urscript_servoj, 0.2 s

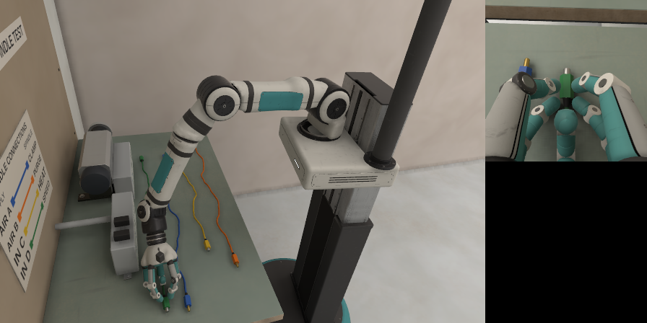R joints -14 77 78 68 49 -2, 568 303 20, -15 68 -72, 69 -45 -57, 25, tips 0 -24 147, 24 -8 147, 10 13 147, 12 -17 93, -15 -5 147. Torso joints 863. Base. Camera 479 903 904, -15 -82 -56, -99 14 7
servoj([-0.2357, 1.3415, 1.3671, 1.1880, 0.8539, -0.0359])
rq_move(215)
set_thumb([0.000, -0.024, 0.147])
set_index([0.024, -0.008, 0.147])
set_middle([0.010, 0.013, 0.147])
set_ring([0.012, -0.017, 0.093])
set_little([-0.015, -0.005, 0.147])
set_torso([0.863])
set_base([0.000, 0.000, 0.0000])

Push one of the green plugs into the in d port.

servoj([-0.2369, 1.3454, 1.3630, 1.1873, 0.8496, -0.0351])
set_thumb([0.000, -0.025, 0.147])
set_ring([0.012, -0.017, 0.094])
set_little([-0.016, -0.005, 0.147])
set_base([0.000, 0.000, 0.0001])
